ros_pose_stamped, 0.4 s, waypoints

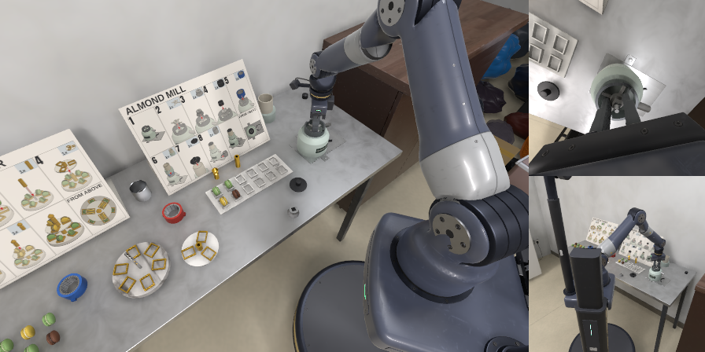R 376 -431 110, 0 0 -100, 15 -99 0, 23. Base. Camera 319 297 747, 20 -58 -79, -96 -29 -2
pose: {position: {x: 0.3758, y: -0.4306, z: 0.1095}, orientation: {x: -0.997, y: -0.074, z: 0.001, w: 0.001}}
gripper: {position: 0.0230}
base: {forward: 0.0000, left: 0.0000, turn_left: 0.000}

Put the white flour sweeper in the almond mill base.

pose: {position: {x: 0.3763, y: -0.4305, z: 0.0992}, orientation: {x: -0.997, y: -0.074, z: 0.001, w: 0.001}}
gripper: {position: 0.0166}
base: {forward: 0.0003, left: -0.0001, turn_left: -0.001}
